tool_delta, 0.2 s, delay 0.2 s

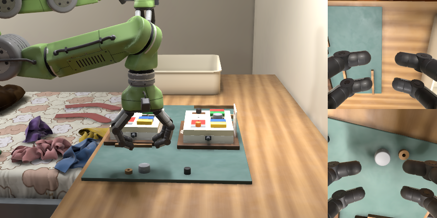R -53 361 979, 0 100 1, -99 0 -16, 46, tips 19 -31 131, 18 31 131, -18 30 130, -18 -30 130. L -66 170 1576, 0 100 0, 10 0 99, 26, tips 18 21 131, 18 -21 131, -18 -20 130, -18 21 131. Base. Camera 430, 0 27 96, 100 2 0

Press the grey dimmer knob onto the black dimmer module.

R506501531500502500501t500500500i500500501m500500500r500500500 L500500500500500500501i500500500m500500500r500500500 B500500500
